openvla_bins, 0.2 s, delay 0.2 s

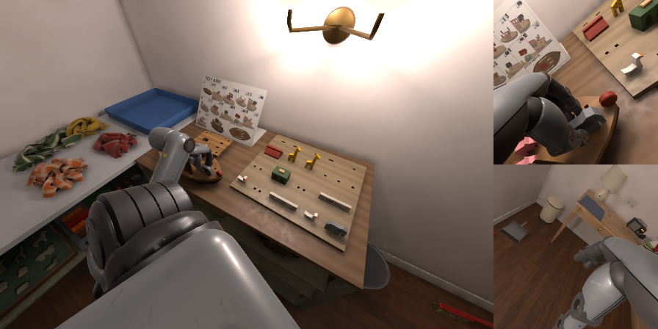R 562 328 62, 0 70 72, 86 36 -35, 96, tips 17 -13 122, 29 106 123, 6 107 125, -18 107 121. L -173 9 704, 0 71 70, -55 59 -59, 18, tips 17 -28 123, 25 -64 125, 6 -63 125, -13 -41 59. Base. Head 52 46. Camera 614, 0 -70 -72

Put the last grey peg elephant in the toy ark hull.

128 128 128 128 128 128 255 128 128 128 128 128 128 128 128 128 128 128 128 133 114 115 128 128 128 64 128 130 129 128 126 128 128 124 128 128 128 130 128 128 128 128 128
